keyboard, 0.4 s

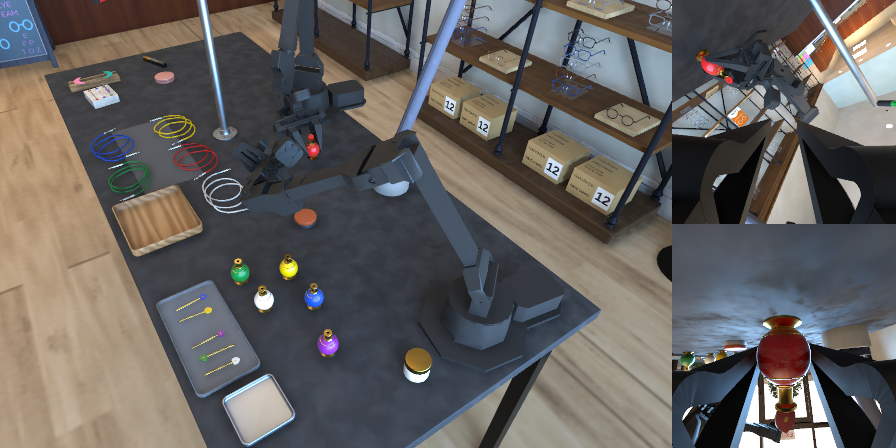R -61 750 1116, 45 53 -72, 86 -3 51, 36. L -147 614 948, 8 -5 100, -71 -71 3, 23. Camera 1590, 0 68 74, 100 0 0

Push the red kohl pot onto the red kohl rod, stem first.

R> d1 f25 w3 i1 e1 x10 L> r1 s1
